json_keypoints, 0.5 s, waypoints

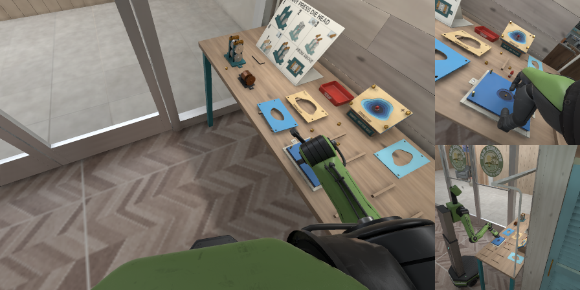R 392 -391 65, 12 4 -99, 28 -96 0, 29, tips 16 17 107, 16 77 108, 6 43 74, -10 40 66. Base. Head -8 58. Camera 118 -10 677, 53 -7 -85, -14 -99 0
{"arm": {"points": [377.2, -395.2, 183.6, 385.3, -367.4, 64.6, 398.7, -414.1, 64.6], "thumb": [16.5, 16.5, 106.7], "index": [16.2, 77.0, 107.6], "middle": [6.4, 43.2, 73.9], "ring": [-9.9, 40.0, 65.9]}, "base": [0.0, 0.0, 0.000], "head": [-0.141, 1.011]}

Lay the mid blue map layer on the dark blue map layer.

{"arm": {"points": [372.8, -361.7, 189.1, 395.2, -325.0, 75.0, 409.4, -365.9, 72.9], "thumb": [16.3, 20.8, 105.7], "index": [16.2, 72.6, 106.6], "middle": [6.4, 43.2, 74.0], "ring": [-9.9, 40.0, 64.4]}}
